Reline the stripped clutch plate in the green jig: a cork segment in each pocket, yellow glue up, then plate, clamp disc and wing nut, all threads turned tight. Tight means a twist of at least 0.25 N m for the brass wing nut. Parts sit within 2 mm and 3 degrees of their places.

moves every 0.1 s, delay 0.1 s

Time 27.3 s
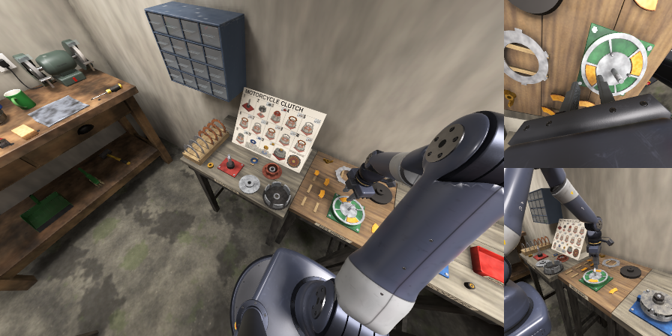C555 R601661336501600500519500402033e573541285

R478502544500453500500
R481515536500457500500
R486522525501464501500
R493520513501477501500
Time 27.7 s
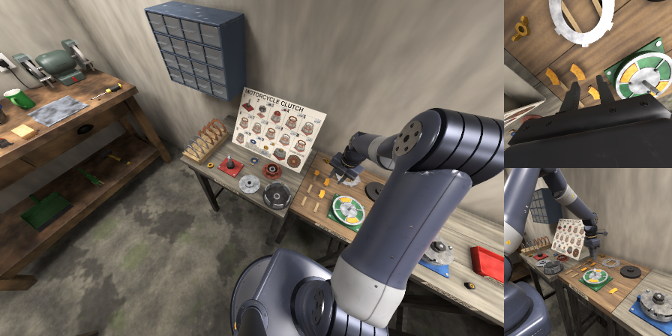C555 R593664352500600499576499435033e571549296

R499513504501490500500
R500507499501496500500
R500503498
R500501499500500500500
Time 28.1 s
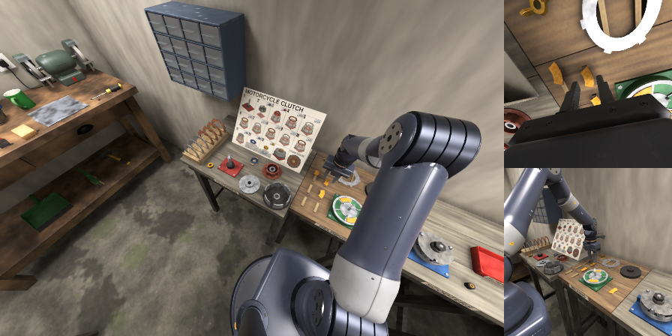C555 R591669355499600500585500448033e571551298

hold
hold
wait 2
R500505498
R501511499500499499500
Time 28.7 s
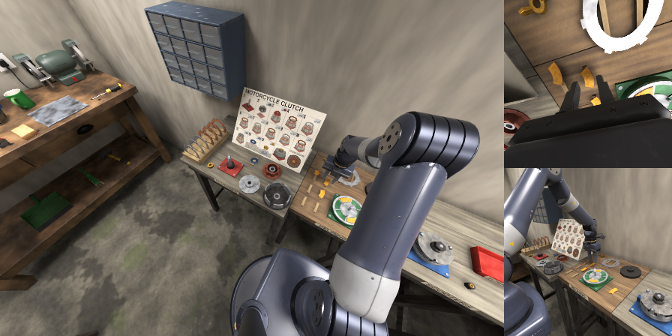C555 R591670355500600500585500448033e571552299

R501511499
R500508499
R499505499
hold
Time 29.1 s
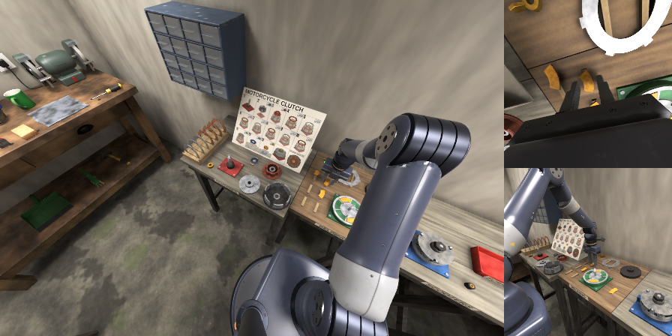C555 R592675355500600500586499449033e572554301

R500500499
R501500499500500500483
hold
R500499499
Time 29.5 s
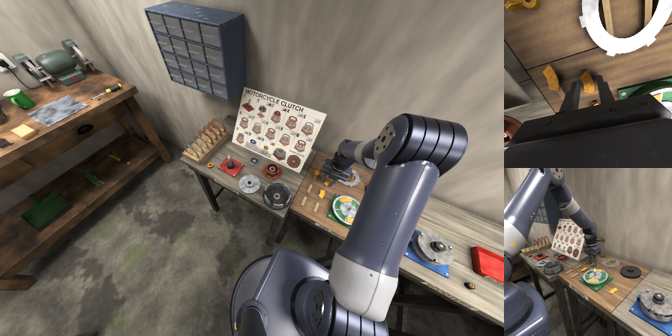C555 R592675355500600500586499449026e572554301

hold
hold
hold
R500488499
R501476497
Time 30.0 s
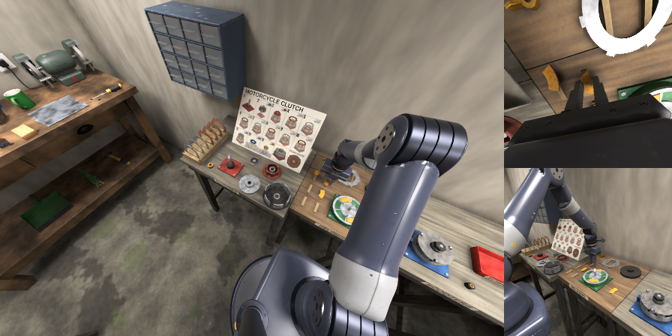C555 R591675355500600499586499449020e571553300

R505462489
R510453480
R517458467
R522472455500499500500
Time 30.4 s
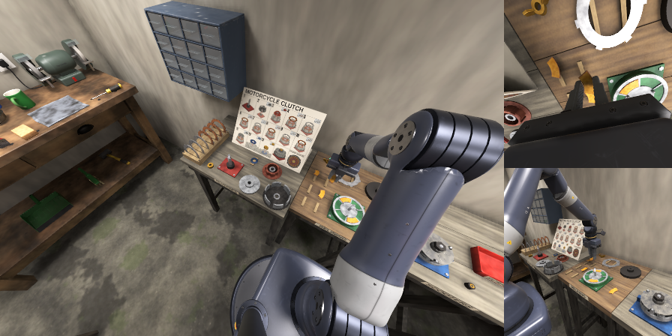C555 R595657349501600500586500449020e570542288

R526485449
R527496447
R527508448
R525517451
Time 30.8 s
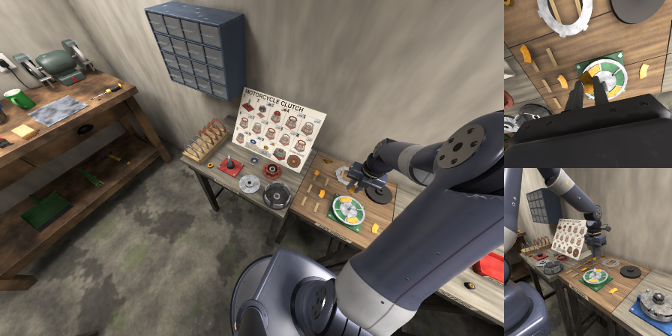C555 R606653327500600500586500449020e574535274

R518525463
R511530476
R505524489
R502515496
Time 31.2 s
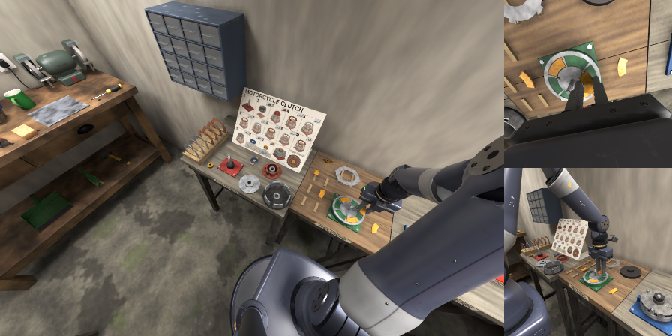C555 R613664313500600500586500449020e581538275

R500508498
R500504499
hold
hold
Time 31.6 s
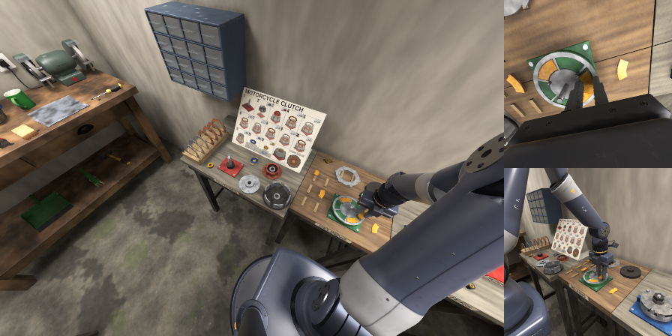C555 R613668312500600500586500450020e582539276

hold
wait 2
R500503500
R500506500500499500500
R500506499
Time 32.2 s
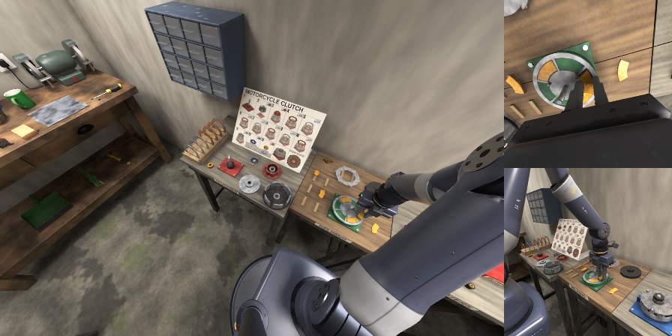C555 R613669312500600500587500450020e583540277

R500504499
hold
R500500499500500500510
R500499499500500500507
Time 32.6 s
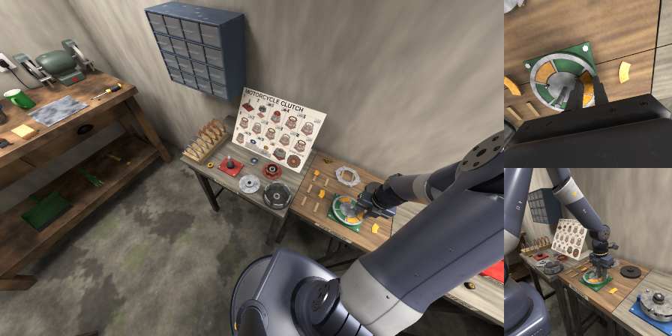C555 R613670312500600500587500450022e583541278

hold
hold
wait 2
R500488499500501500500
R504477495500502500506
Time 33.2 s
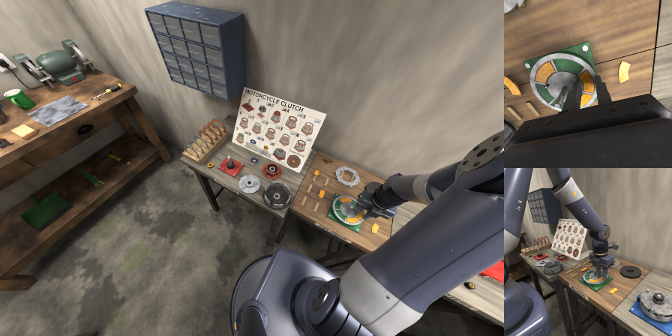C555 R613669312500600499587500450027e582540276

R519475483501505500500
R532483473500508500500
R532504473500510500500
R523525480500508500500
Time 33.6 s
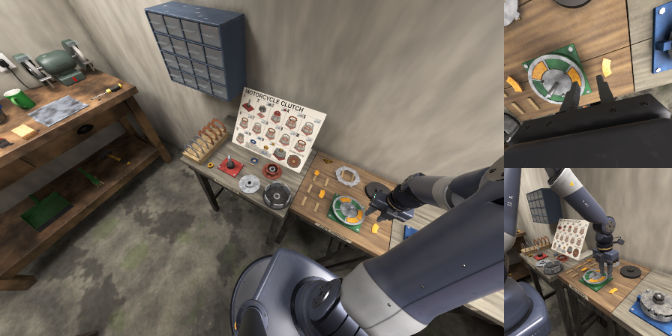C555 R623661304500600500582500442033e585537269

R512526490500505500500
R504517496500503500500
R500509498
R499504499
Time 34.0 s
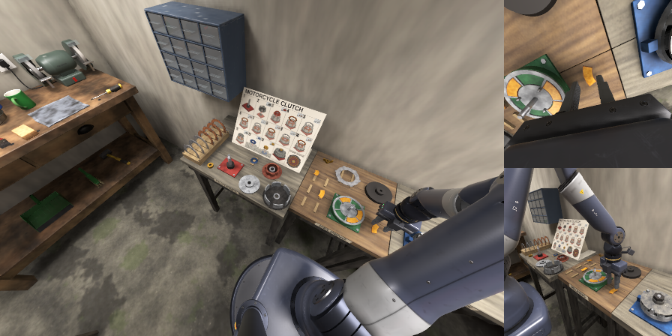C555 R628671300500600500577500436033e591542271

R499502500
hold
hold
R500499499
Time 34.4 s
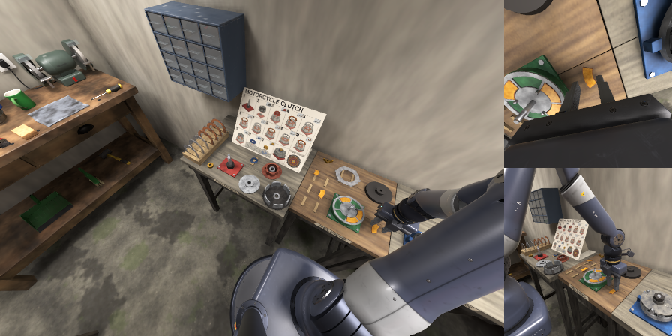C555 R628671300500600500577500437033e592542272

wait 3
R501506499
R502512499500499499500
R501512500
R500508500
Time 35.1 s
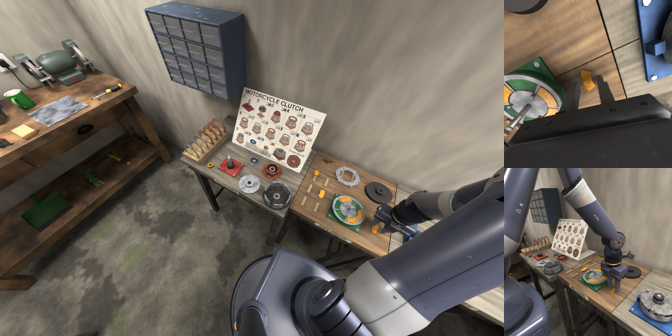C555 R628676300501600500578500437033e594544273

R500505499
R500503499500500500500
hold
hold
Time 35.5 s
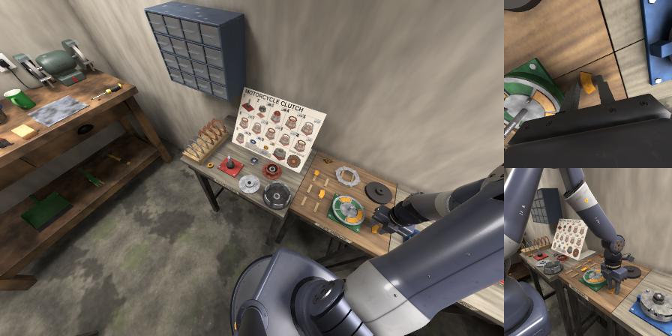C555 R628677300501600500578500437033e595545274

R500499500500500500483
hold
hold
hold
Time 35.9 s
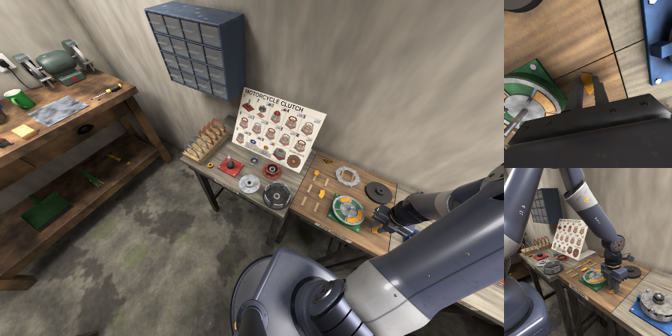C555 R628677300501600500578500437021e595545274

hold
hold
R499490499
R499478500
R495463503500499500500
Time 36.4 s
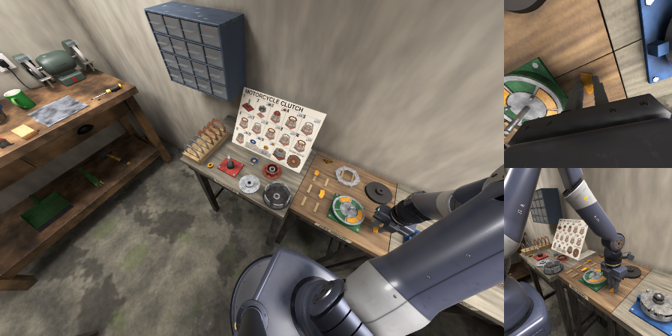C555 R628672300501600500578499437020e592543272

R488452508
R476454516500498500500
R466465523500496500500
R458480528500496501500
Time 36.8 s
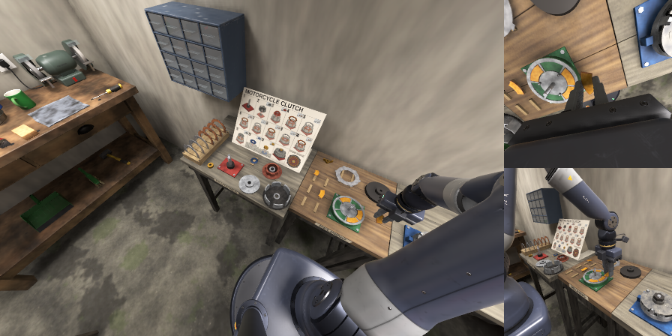C555 R618654307501600500580499440020e578533267

R454493531500496501500
R454508531500496501500
R458519528500497501500
R470527520501497500500
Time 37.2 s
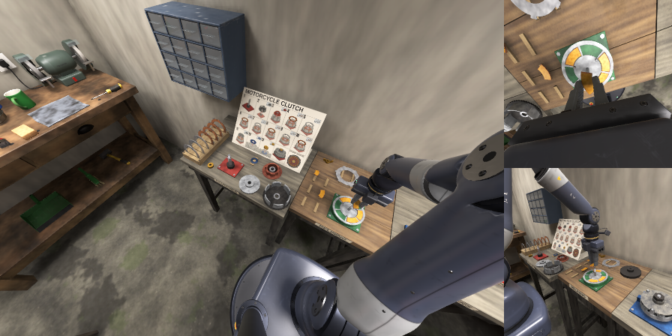C555 R599656321501600499583499445020e570534274

R483530511501497500500
R493523504
R498514501
R499507499
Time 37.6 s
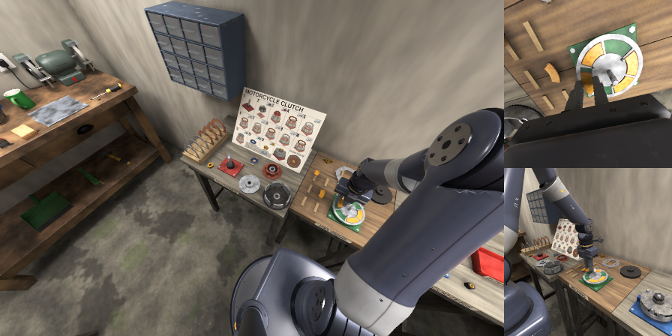C555 R594666324501600500585499447020e571538281

R500503499
R500501499
hold
R500500499
hold
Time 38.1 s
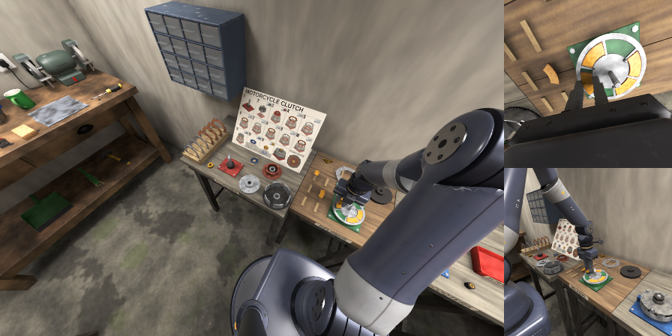C555 R594667324501600500585499447020e572538282

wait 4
R500504500
R500508501
R501506501
R501503500
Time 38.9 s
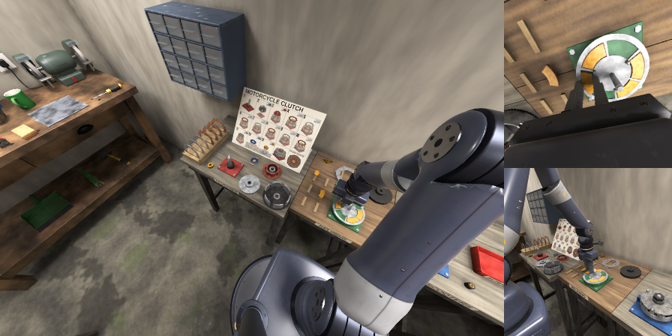C555 R594670324501600500585499447020e572540284

R500501499
R500500499500500500510
R500500499500500500507
hold
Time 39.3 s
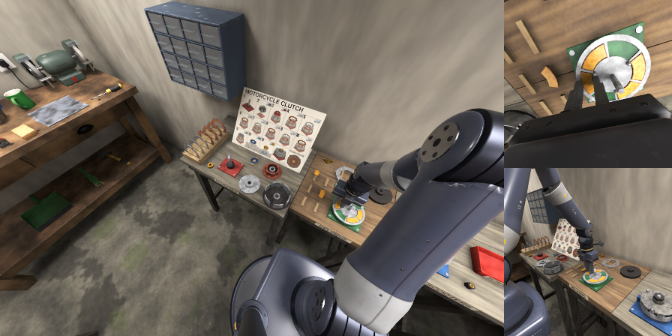C555 R594670324501600500585499447027e573540284

hold
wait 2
R499488500
R496477504500500500506
R484474518
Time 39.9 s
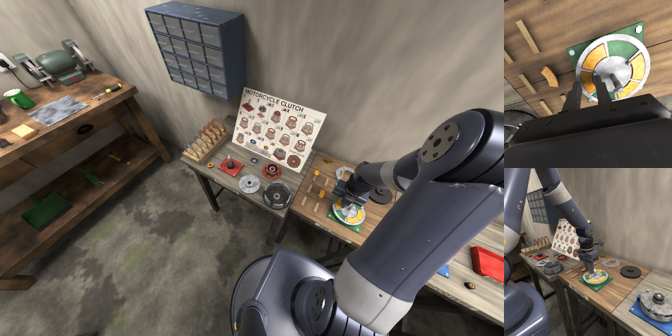C555 R594667325501600500585499447027e571538281

R474480531500499501500
R474501531
R480520523
R489522513
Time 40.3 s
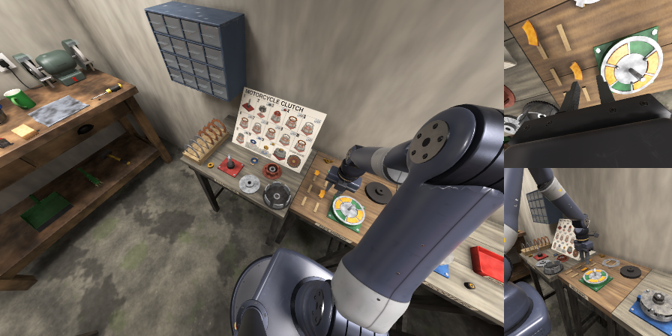C555 R584663337500600500585500448033e566540288

R496515504
R500508500
R500504499
hold
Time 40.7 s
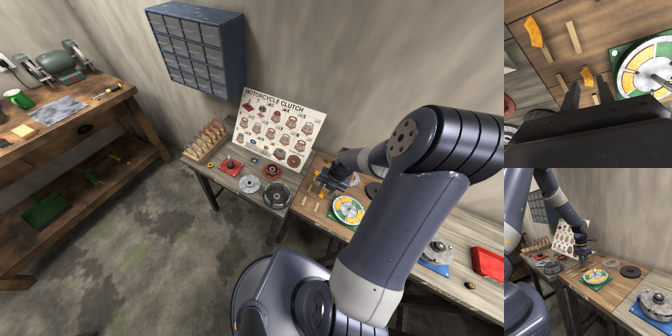C555 R582669339500600500585500448033e566543291

hold
hold
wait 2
R500506499500499500500
R500511499
